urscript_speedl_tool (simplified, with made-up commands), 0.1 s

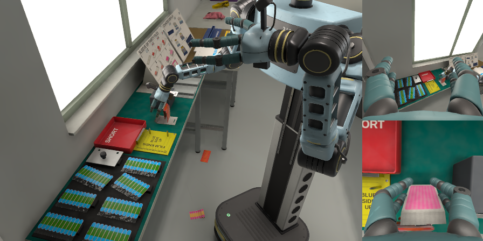R -154 807 1178, -38 92 8, 21 0 98, 31, tips 19 -26 130, 19 21 129, -19 41 131, -19 -42 131. L 66 225 588, -77 12 62, 62 -7 78, 112, tips 19 66 131, 19 -66 131, -19 -66 131, -19 66 131. Base. Camera 1675, -2 60 80, 100 3 0

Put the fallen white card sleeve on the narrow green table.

right: speedl(in_tool([0.000, 0.000, 0.000, 0.00, 0.00, 0.00]), a=5)
right: rq_move(185)
right: set_thumb([0.000, 0.000, 0.000])
right: set_index([0.000, 0.000, 0.000])
right: set_middle([0.000, 0.000, 0.000])
right: set_ring([0.000, 0.000, 0.000])
left: speedl(in_tool([0.000, 0.000, 0.000, 0.00, 0.00, 0.00]), a=5)
left: rq_move(0)
left: set_thumb([0.000, 0.000, 0.000])
left: set_index([0.000, 0.000, 0.000])
left: set_middle([0.000, 0.000, 0.000])
left: set_ring([0.000, 0.000, 0.000])
set_base([0.000, 0.000, 0.00])
